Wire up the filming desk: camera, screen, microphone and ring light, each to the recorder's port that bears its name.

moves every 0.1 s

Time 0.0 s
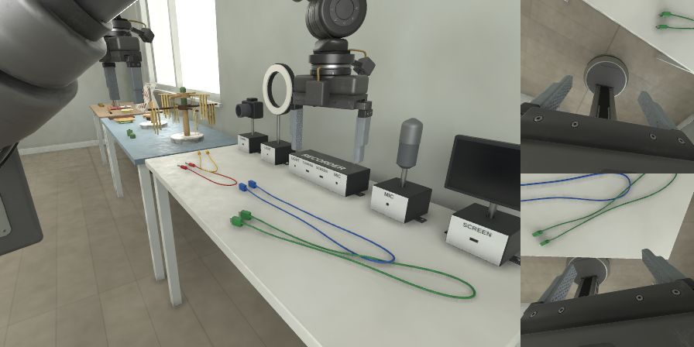C520 R525535372500600500572500431110e508455313 L422517423500600500573500431110e358422432

hold
R500498500 L500498500
R500493500e500493500 L500493500e500493500
R500486500e500486500 L500486500e500486500
R499479500e500480500 L500480500e500480500
R499475500e499478500 L499476500e498478499
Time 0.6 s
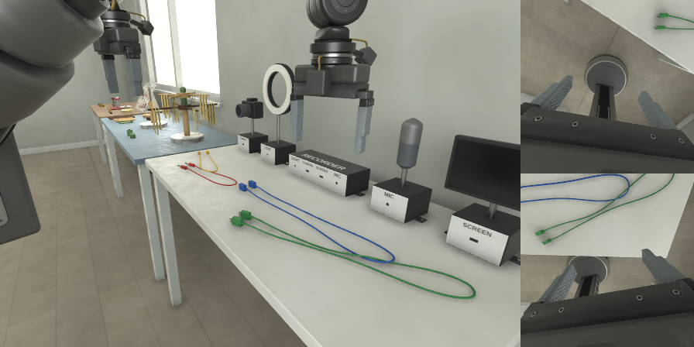C520 R525530372500600500572500431110e508450313 L422512423500600500573500431110e358417432

R500473500e499476500 L499473500e498477499
R500476500e499477500 L500475500e499477500
R500477500e500477500 L500476500e500477500
R500478500e500477500 L500478500e500477500
R500478500e500477500 L500478500e500477500
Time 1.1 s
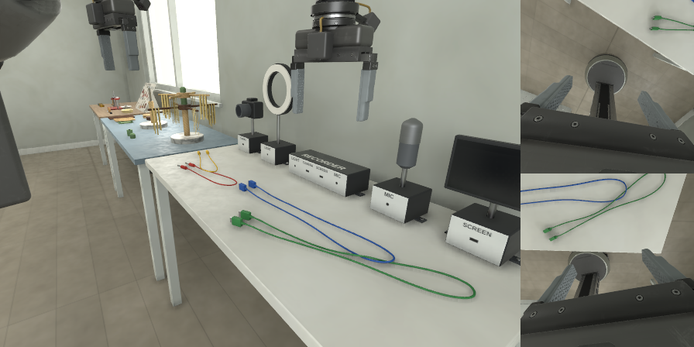C520 R525517372500600500572500431110e507438313 L422499423500600500573500431110e358405432

R500478500e500478500 L500478500e500478500
R500478500e500479500 L499478500e500479500
R500479500e500479500 L499479500e500479500
R499478500e500479500 L500479500e500478500
R499478500e500478500 L500479500e501478500
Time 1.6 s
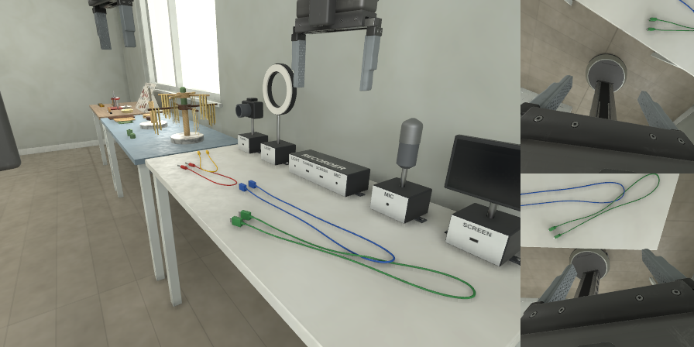C520 R525506372500600500572500431110e507427313 L422488423500600500573500431110e358394432

R500478500e500478500 L500478500e501478500
R500479500e500478500 L500479500e501478500
R500482500e501480500 L500482500e502479501
R500488500e502485500 L500488500e503483502
hold
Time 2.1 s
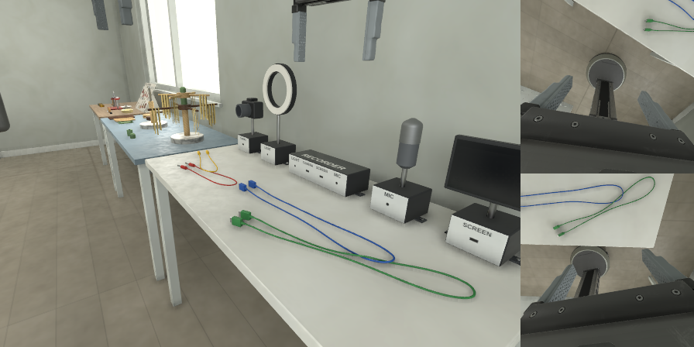C520 R525497372500600500572500431110e508417313 L422478423500600500573500431110e358383432

R500499500 L500499500
hold
hold
hold
hold
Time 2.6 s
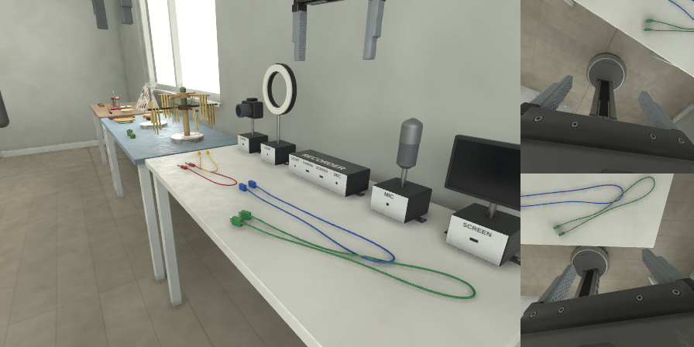C520 R525497372500600500572500431110e508417313 L422478423500600500573500431110e358383432

B504500504
B515500516
B530501532
R502502506 B544502546
R503503510 L503503510 B553503555
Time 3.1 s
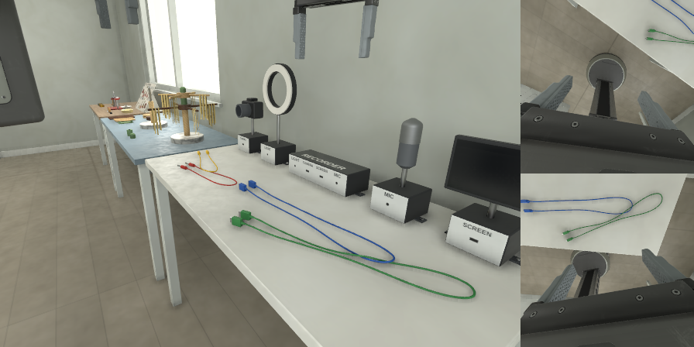C520 R529496392500600501578501437110e517417333 L421478434500600501578500437110e358383439

B559503561
R499500504 B560503562
B556503559
B550503553
B539502540
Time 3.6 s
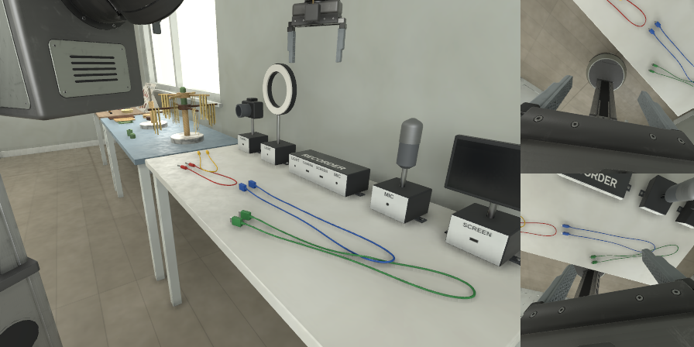C520 R532497452499600500590500456110e533417391 L418478470500600500590500456110e355383458

B526501526
R501499496 L500499496 B512501511
R501498492 B511501503
L500497492 B521500500
B531500501
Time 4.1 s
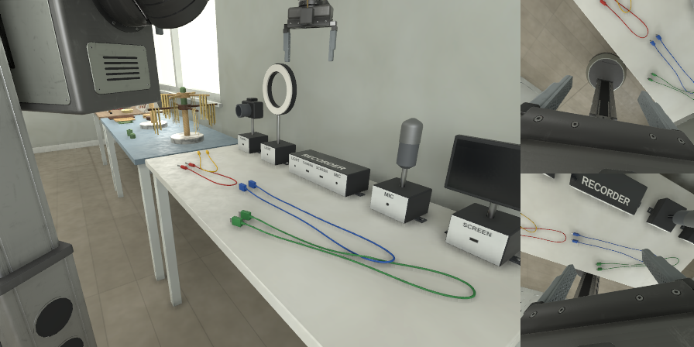C520 R533496466500600501592500460110e537417407 L417477478500600501592500461110e356383466

B528500501
B516500501
hold
hold
hold
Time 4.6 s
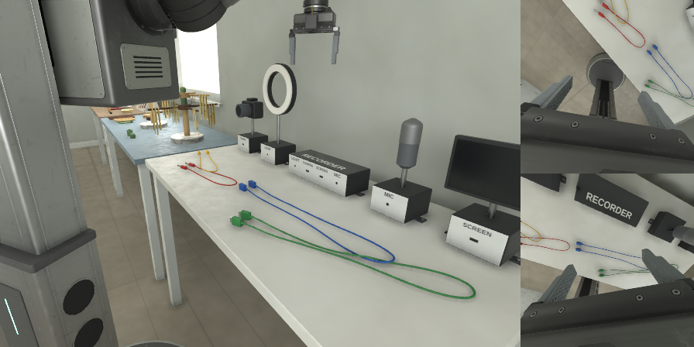C520 R537498478499600499592500460110e541416413 L423479490499600499592500461110e358383473

hold
hold
hold
hold
hold
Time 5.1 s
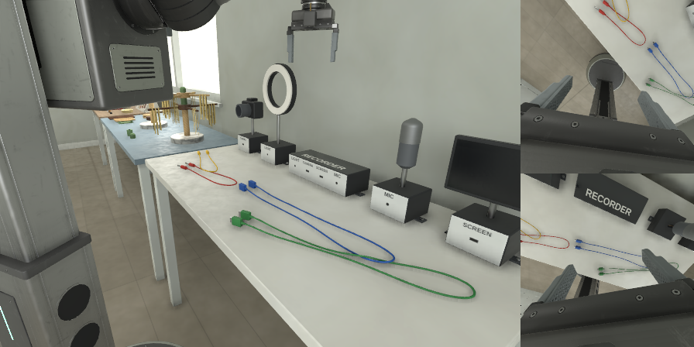C520 R536497476499600500592500460110e540417414 L421479488500600500592500461110e359383473

hold
R497495492
R493502499501498500491
R485513510502495499500 L500501502
R474524518503491499477
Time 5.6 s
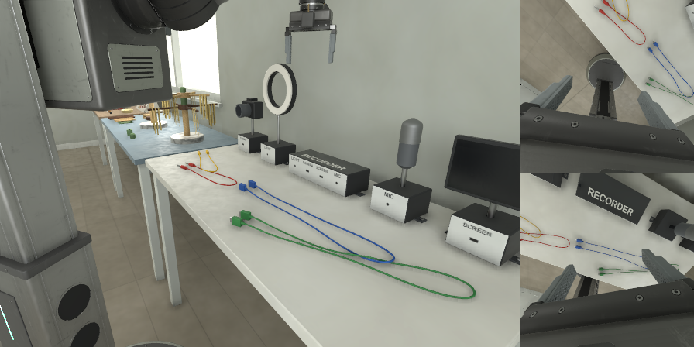C520 R533498476500600501593500463106e540418415 L421478486500600500592500461110e359383473

R463532522504487498500 L501502504
R454535522505485498482
R449536522507484499500e495522532
R449536523507483500488e494525534
R450538525507483500500e489523536
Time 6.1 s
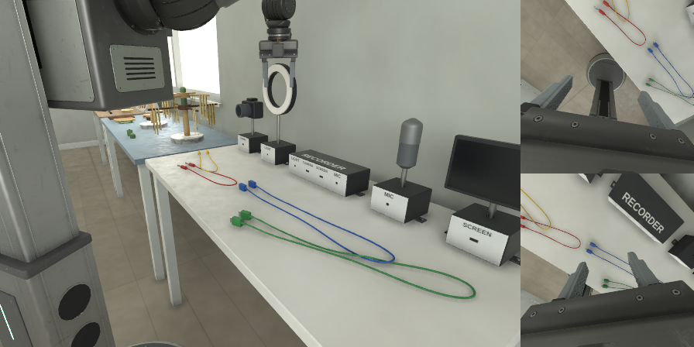C520 R511516488501599510599500488062e538427430 L421478487500600500592500461110e359383473

R451538526507483500490
R450538525507483500500
R449538524507483501492
R449537524507483501500e477527536
R449537524507484502493e474527535
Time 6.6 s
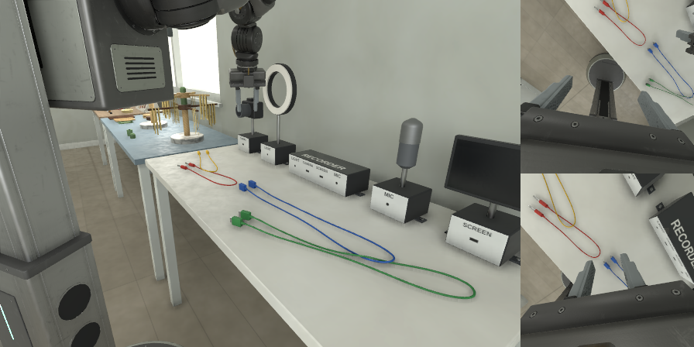C520 R486536501496598521598500518044e528439449 L421478487500600500592500461110e359383473

R449538524506484502500
R450538525506483502495
R450538525507483502500
R449537525507483503497e470536525
R449537524506483503500e468533522
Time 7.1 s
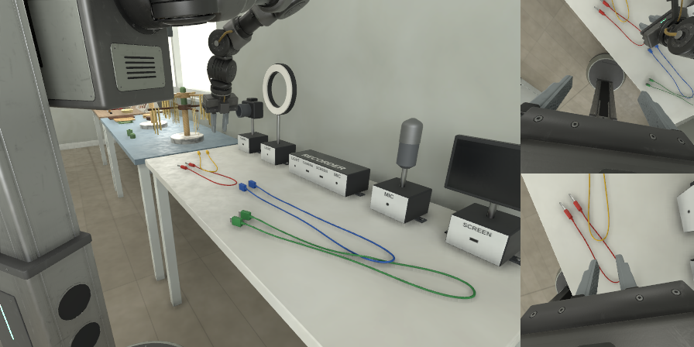C520 R460555513485595529589500545029e514456465 L421478487500600500592500461110e359383473

R449537524506483503500e466535520
R449537523506484503500e467539517
R451537523506484504500e465538514
R453537523505485504500
R459535521504487503500
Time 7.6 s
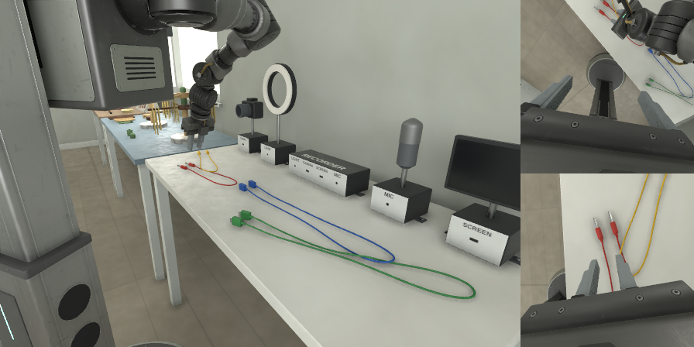C520 R434574525471591531573500569029e496475473 L421478487500600500592500461110e359383473

R469530517503491502500
R481522512502495502500e484530499
R493511506502498501500
hold
R502500500
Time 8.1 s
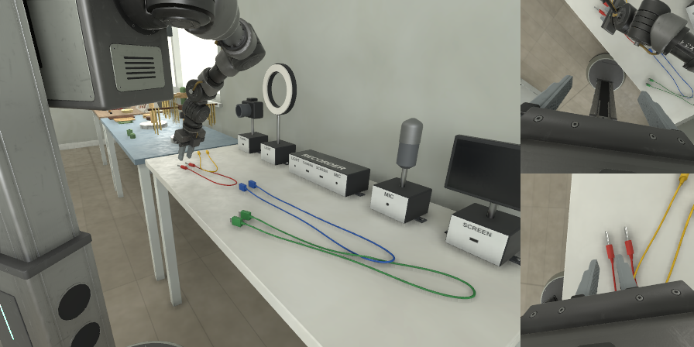C520 R425584530466589531566499575029e488487474 L421478487500600500592500461110e359383473

hold
R500501501
R499507504
R497515507499500500500
R495520508
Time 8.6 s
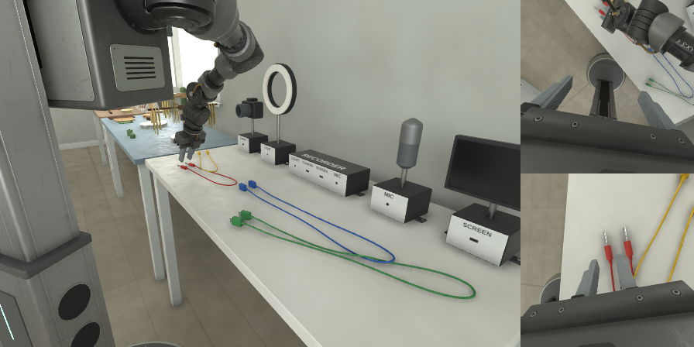C520 R425587531466589531566500575029e485489474 L421478487500600500592500461110e359383473

R494521509e483524497
R495519507e485523497
R495515504
R497508502
hold
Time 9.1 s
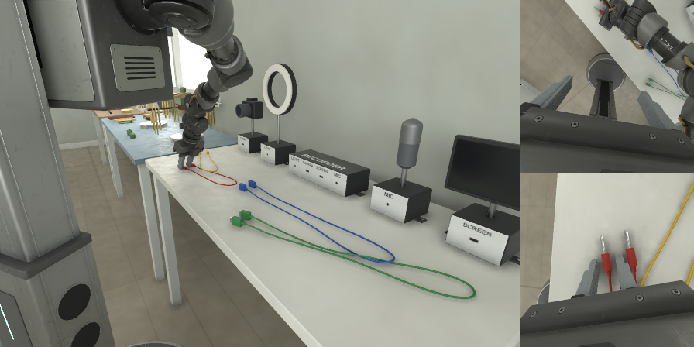C520 R422595534466589530566500575029e479498473 L421478487500600500592500461110e359383473

hold
R500500500500500500471
hold
hold
hold
hold
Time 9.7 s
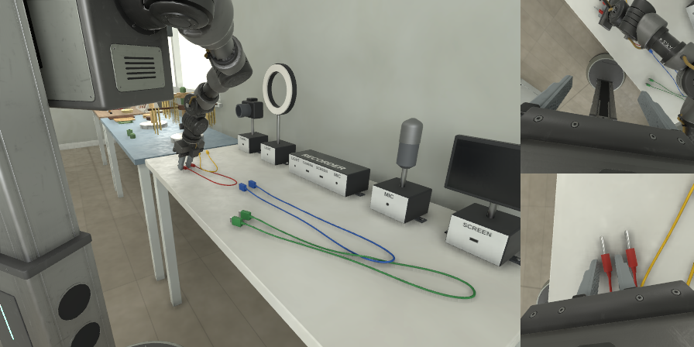C520 R422595534466589530566500575019e478498473 L421478487500600500592500461110e359383473

hold
hold
hold
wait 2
R500488500
R503476498500501500500
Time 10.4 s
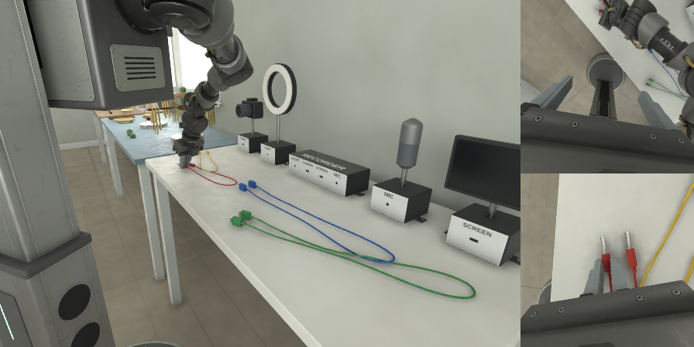C520 R422592534466589530567500575012e479497473 L421478487500600500592500461110e359383473

R512466491500505500500
R523466481500509500500
R537475471500514500500e553479491
R547487463499517500500e555488485
R552495459499519500500e555494480
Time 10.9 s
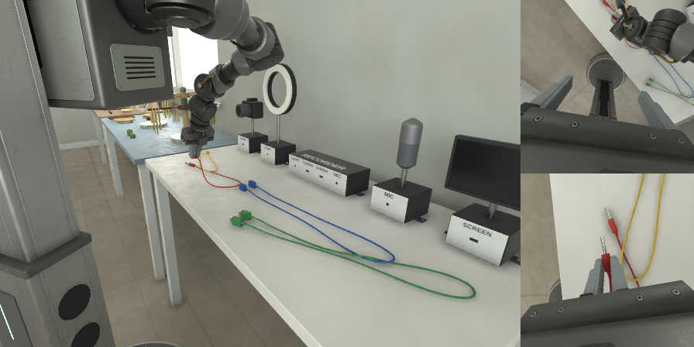C520 R438580521474589537581500559012e501487470 L421478487500600500592500461110e359383473

R552496459499520500500e551497477
R552497458500520500500e549498474
R551498458500520500500e545498473
R552499457500520500500e542499471
R552498458499520500500e538498470
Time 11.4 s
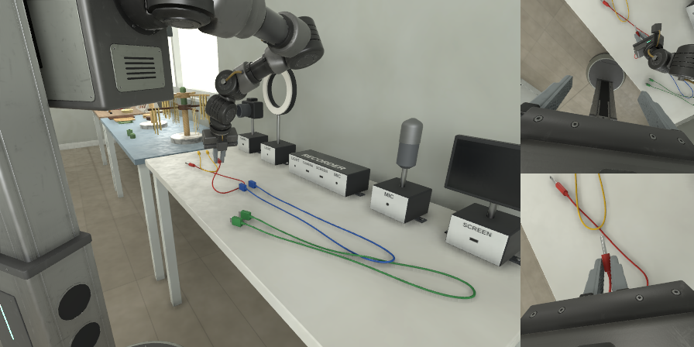C520 R465578500488589544596500527012e525486456 L421478487500600500592500461110e359383473

R552499458499520500500e536497469
R552500458500520500500e535498466
R551500458500519500500e533497464
R552500458500519499500e532499461
R553500457499520499500e531499458
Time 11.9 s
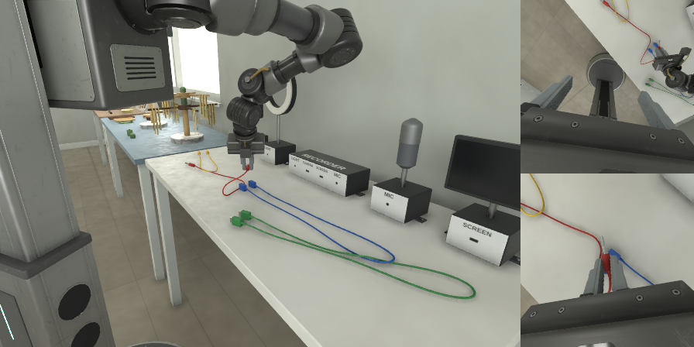C520 R491578478504589545600500492012e543484438 L421478487500600500592500461110e359383473

R551500457499520500500e529498455
R552501457500520500500e528495450
R551501458500520500500e527498443
R552502457500520500500e524504432
R552502456500520500500e519503428
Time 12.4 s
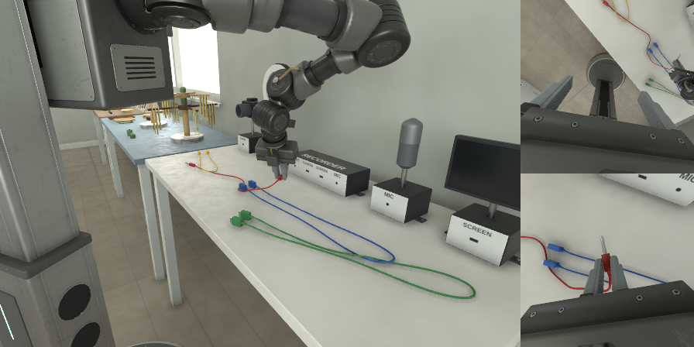C520 R520579453520589540589500454012e559484402 L421479487500600500592500461110e359383473

R552503455500520499500
R551502457500519499500
R552504456500520500500
R552503456500520500500
R551504456500520500500
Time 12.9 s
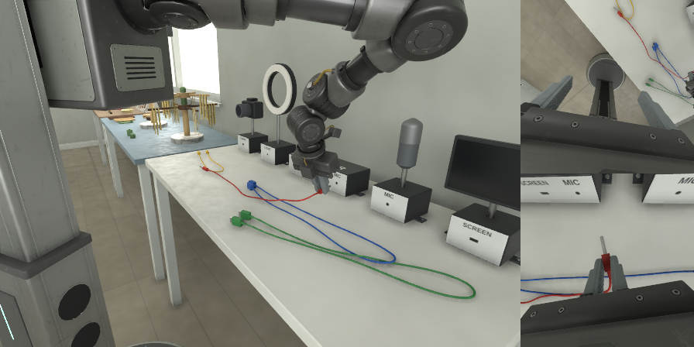C520 R543580433532589532571500429012e561481375 L421478487500600500592500461110e359383473

R551505458500519500500
R550509467500516499500
R546512478500513499500
R538514493500508500500
R527513504500504500500
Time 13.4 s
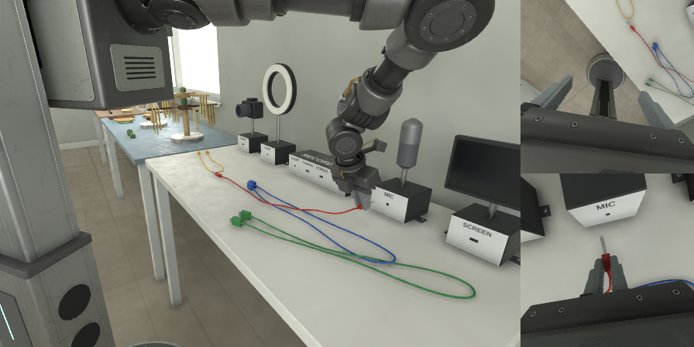C520 R566586421538589524553500415012e559478361 L421478487500600500592500461110e359383473

R514508506
R504503503
hold
hold
hold
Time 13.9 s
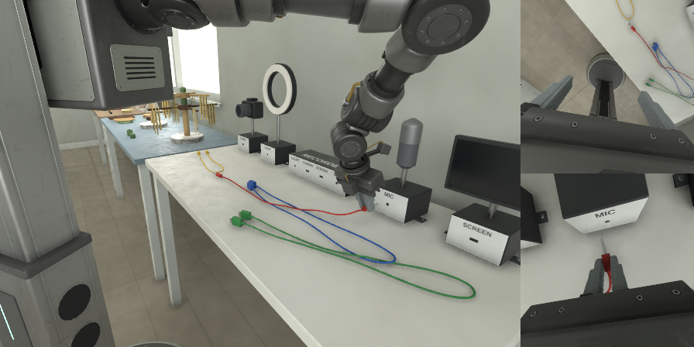C520 R568587422539589524552500415012e559479363 L421478487500600500592500461110e359383473

R506501496
R512502493
R513502495
R509500501
R507500504
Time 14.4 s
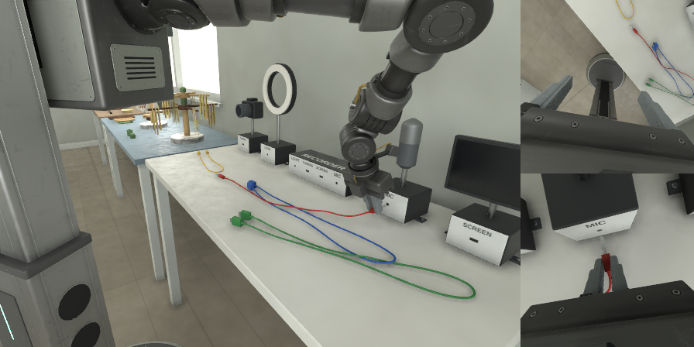C520 R573588421539589524552500415012e559479361 L421478487500600500592500461110e359383473

R507500505500501500500e502498506
R508500506
R510499507
R511499506
R511499507
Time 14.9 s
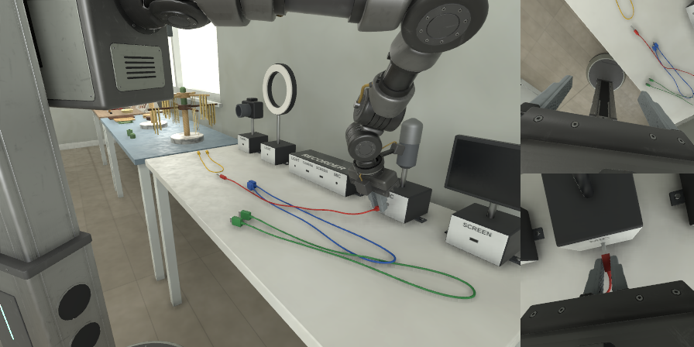C520 R577588424538589523552500415012e560479364 L421478487500600500592500461110e359383473

R512500507
R513500508
R513500508
R515500508
R512500506
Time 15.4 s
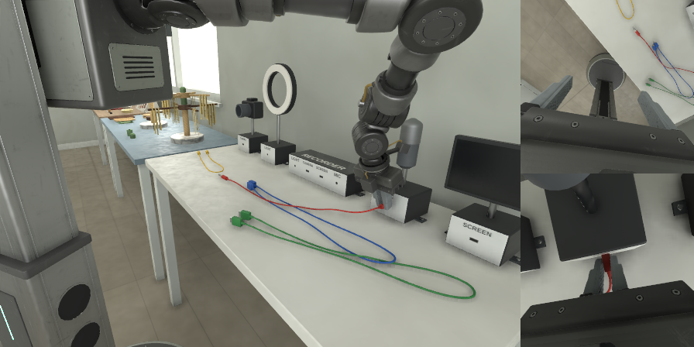C520 R581588426537590523552500415012e560479366 L420478487500600500592500461110e359383473

hold
R510500505
hold
hold
R504500501
R499500499
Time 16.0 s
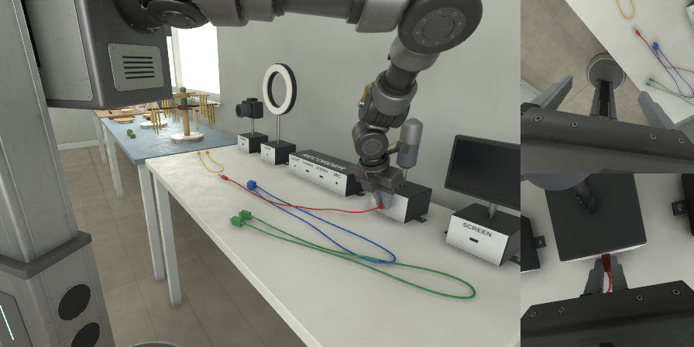C520 R581588426538590523552500415012e560479367 L421478487500600500592500461110e359383473

R498500498
hold
hold
R499499499500500500514
hold
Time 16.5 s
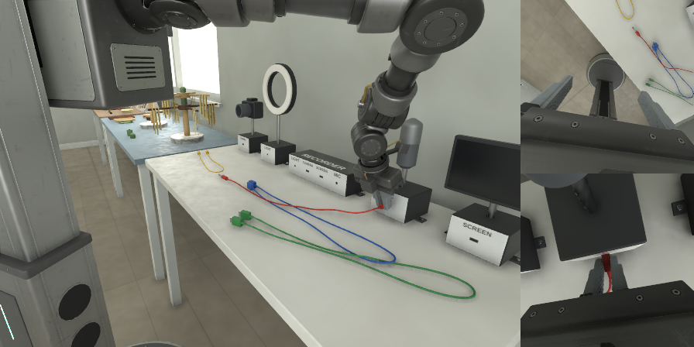C520 R581588426538589523552500415012e560479366 L421478487500600500592500461110e359383473

hold
R497496499
R491487496
R483478494500498500500
R468474501500493501500
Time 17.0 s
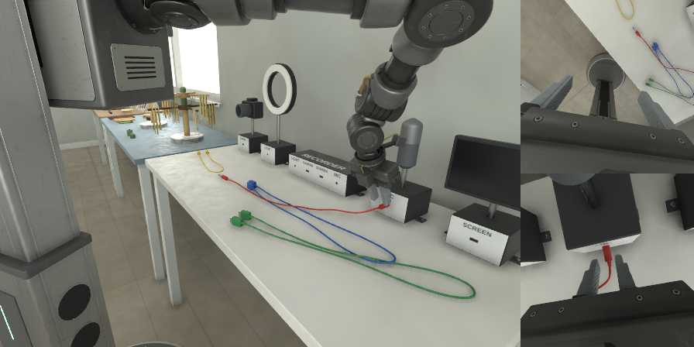C520 R576582424538589524553500415026e559477362 L421478487500600500592500461110e359383473

R455476511499487502500
R448484526498482502500
R448494536497478503500e506502533
R446499542496476504500
R447500542496476503500
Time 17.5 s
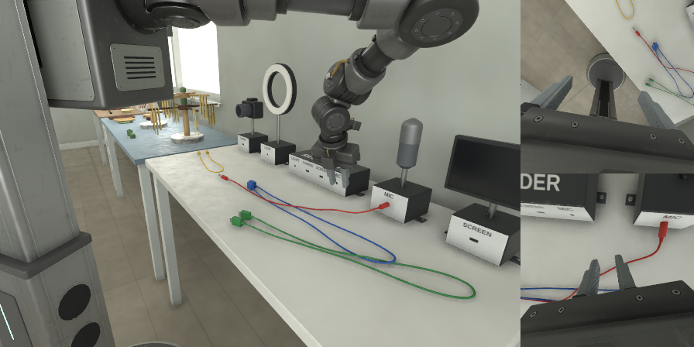C520 R550576440524592531579500439026e561477370 L421478487500600500592500461110e359383473

R445501540496476503500
R446501539496476502500e500504559
R447500539496476502500
R446500540495476502500
R446501539495476502500
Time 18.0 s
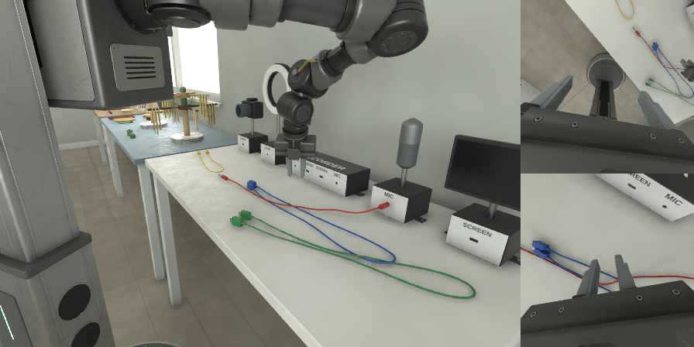C520 R523577460507595530597500477026e560479400 L421478487500600500592500461110e359383473

R447501539495477501500e481502566
R447501539495476500500e475501567
R448501537495477500500e472499563
R448502537496477500500
R448502538496476499500
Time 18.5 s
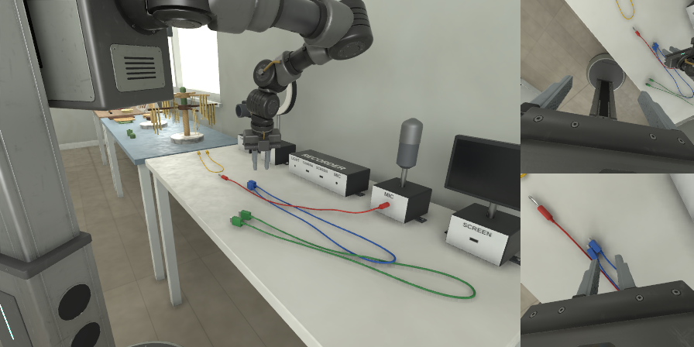C520 R496578480496597523598500518026e547480433 L421478487500600500592500461110e359383473

R448502539496476499500
R448503538495476499500e452500553
R450505537496477498500e450500548
R453506535497478498500e448501543
R465512526498484498500
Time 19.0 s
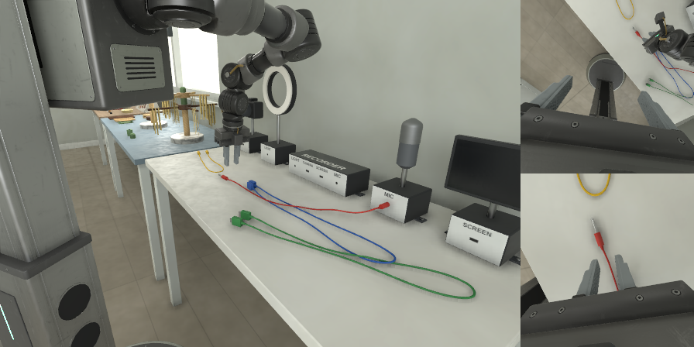C520 R471580499491599512583500556026e524481458 L421478487500600500592500461110e359383473

R477516517498490499500
R490512508
R497505503
R500501500501500500500
hold
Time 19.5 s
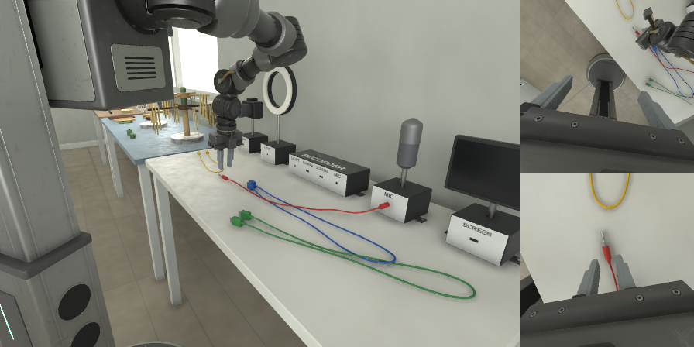C520 R467585502491599511580500560026e515484463 L421478487500600500592500461110e359383473

hold
R500507501
R499515501
R499520501
R499521502
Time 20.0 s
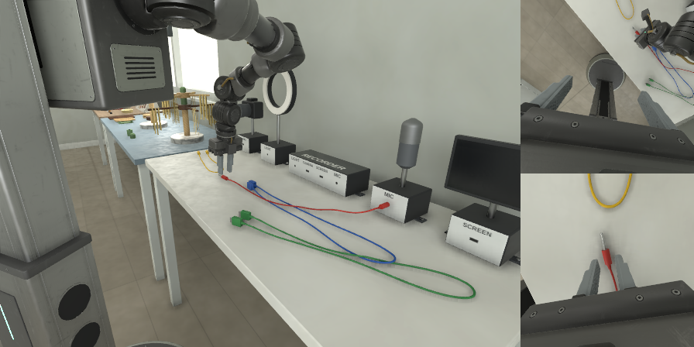C520 R467590502491599511580500560026e514488463 L421478487500600500592500461110e359383473

R498518502
R498515501
hold
R500503500
hold
R500500500500500500473
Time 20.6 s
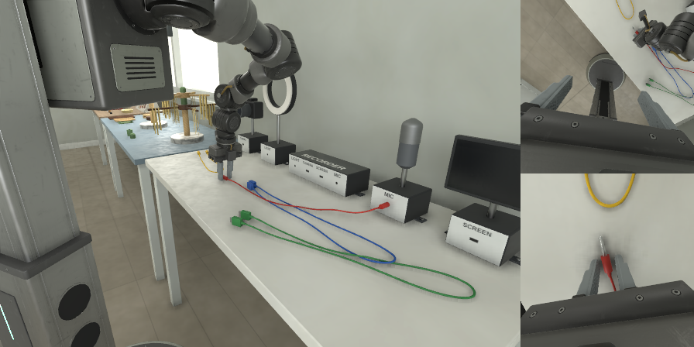C520 R467596503492599511580500560026e512493463 L421478487500600500592500461110e359383473

hold
hold
hold
hold
hold
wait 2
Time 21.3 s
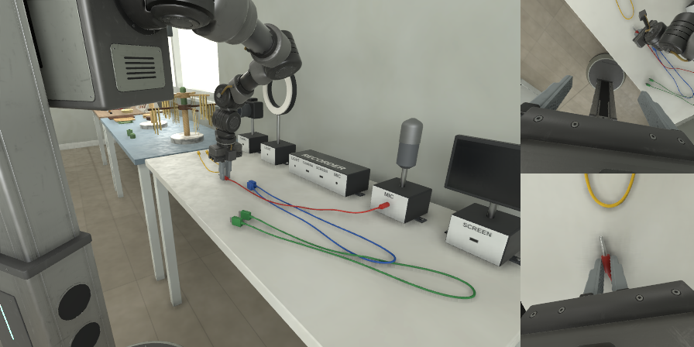C520 R467596503492599511580500560012e512493463 L421478487500600500592500461110e359383473

R500488499
R502476498500502500500e507482501
R513466492500509500500e519475495
R525464484500517500500e530474487
R540473474500526500500e540483476
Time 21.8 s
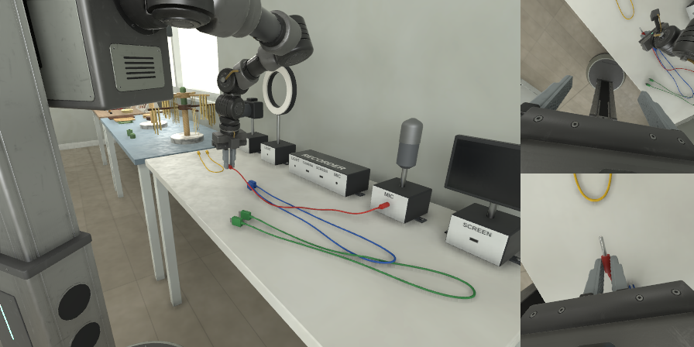C520 R473582499494599513589500546012e519484461 L421478487500600500592500461110e359383473

R551484468500533500500e545492467
R556493464500537500500e544498462
R557495464500538500500e542497459
R557498464500539500500e539497457
R556500464500538500500e535498456
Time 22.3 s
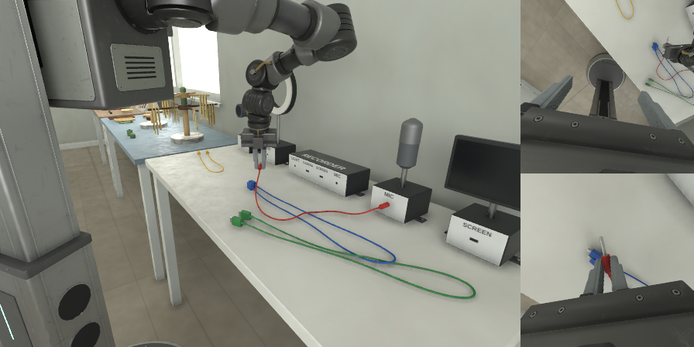C520 R501579480503599514598500482012e541481441 L421478487500600500592500461110e359383473

R556502464499538500500e532498455
R556504464499538500500e528501454
R556506463500538500500e526501451
R555509465500536500500e522501453
R553512474500531500500e515502462
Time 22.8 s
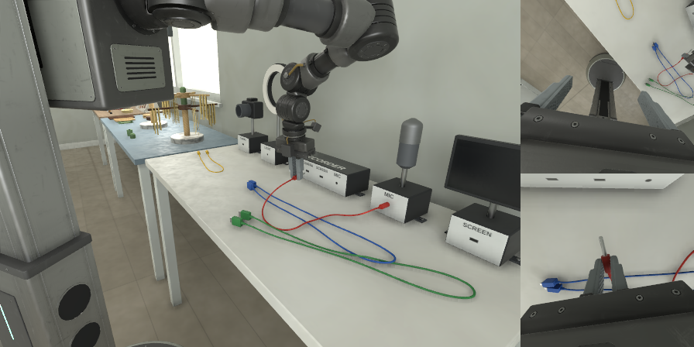C520 R530582462510599510567500426012e555481417 L421478487500600500592500461110e359383473

R548516485500524500500e509505473
R538516497500515500500e503507487
R527514505500507500500e500506497
R514508506
R505503503
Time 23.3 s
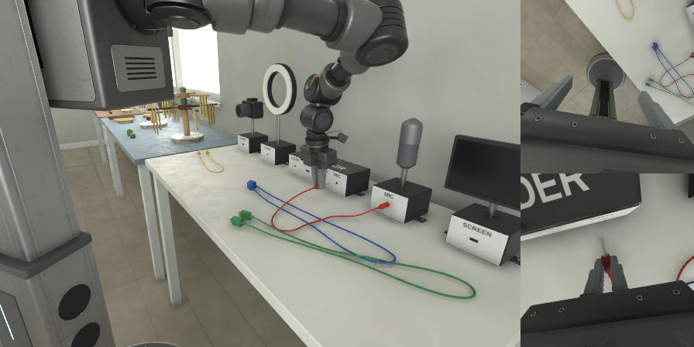C520 R544588461511599507552500415012e557484410 L421478487500600500592500461110e359383473

hold
hold
hold
hold
hold
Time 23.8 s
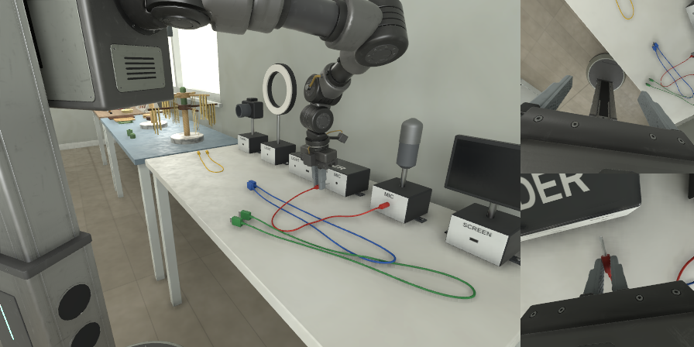C520 R545588461511599508553500415012e557484410 L421478487500600500592500461110e359383473

R499500501
hold
hold
hold
R506500497
R511499495
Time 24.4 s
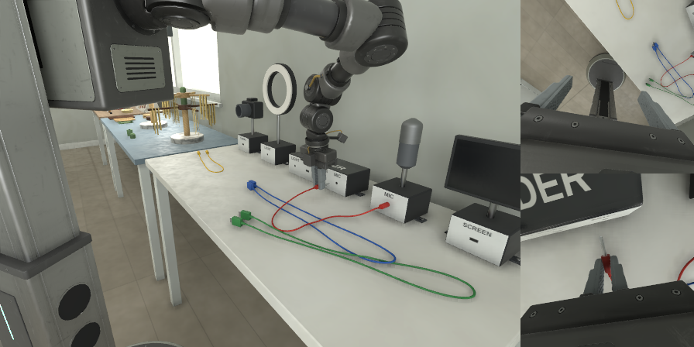C520 R545588461512599508553500415012e557484410 L421478487500600500592500461110e359383473

R511499497
R508499501
R507500504
R507500505500501499500
R508500506
